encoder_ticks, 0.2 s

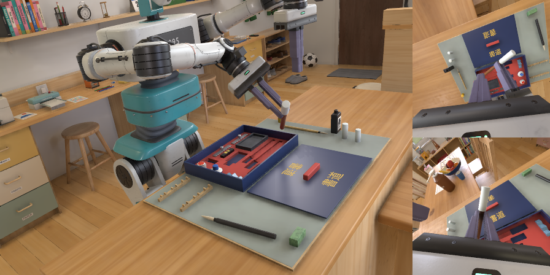R joints 96 9 -98 110 -134 88 143, 513 41 185, 73 6 -68, -40 -77 -49, 14. L joints 110 21 -90 71 106 -103 41, 524 118 295, 0 1 -100, -19 -98 -1, 0. Torso joints 354. Base. Camera 1000 -792 554, -64 66 -41, 75 65 -14
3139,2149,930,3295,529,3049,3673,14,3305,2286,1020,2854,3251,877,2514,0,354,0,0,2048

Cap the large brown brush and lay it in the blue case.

3119,2173,971,3282,588,3040,3698,0,3311,2285,1009,2855,3259,884,2512,0,355,0,0,2048
